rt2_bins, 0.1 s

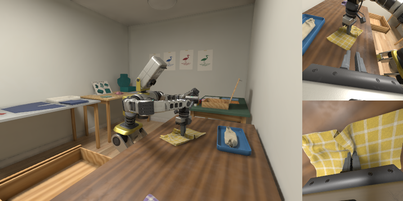R 424 -145 816, 0 0 -100, 39 92 0, 4. L 394 124 944, -3 -86 -50, -100 3 0, 15. Base. Camera 669 -1086 1203, -45 88 -17, 89 46 0

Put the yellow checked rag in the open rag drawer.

0 127 128 136 128 128 128 247 128 128 128 128 128 128 220 128 128 128
